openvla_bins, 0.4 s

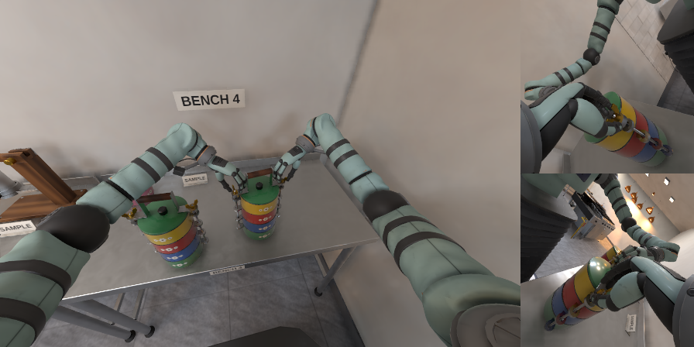R 77 17 581, -24 82 52, -83 10 -54, 23, tips 17 21 104, 18 57 105, 3 56 105. L -79 48 541, 24 78 58, -94 4 34, 23, tips 14 -20 105, 18 -57 106, 4 -55 105. Base. Camera 631, 1 -76 -65

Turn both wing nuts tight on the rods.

130 122 125 128 128 128 69 125 131 127 128 127 127 129 127 128 124 124 123 128 103 107 80 128 128 128 128 128 128 128 127 128 128 128 128
